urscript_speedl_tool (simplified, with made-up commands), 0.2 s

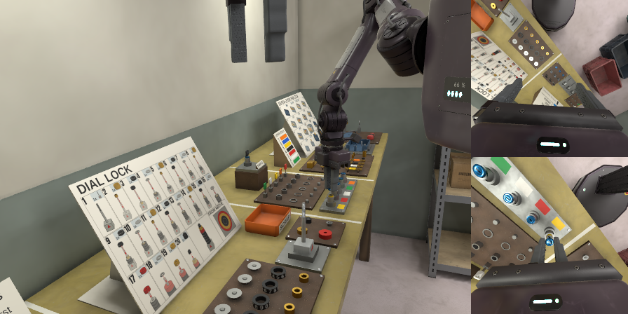R 276 405 1028, -1 100 -1, 43 -1 -90, 17. L 24 -4 448, 0 100 0, 31 0 -95, 110. Base. Camera 471, -2 27 96, 100 6 0

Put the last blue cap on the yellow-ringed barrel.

right: speedl(in_tool([0.002, 0.001, 0.005, 0.00, 0.00, -0.03]), a=5)
right: rq_move(255)
left: speedl(in_tool([0.000, 0.000, 0.000, 0.00, 0.00, 0.00]), a=5)
left: rq_move(0)
set_base([0.000, 0.000, 0.00])
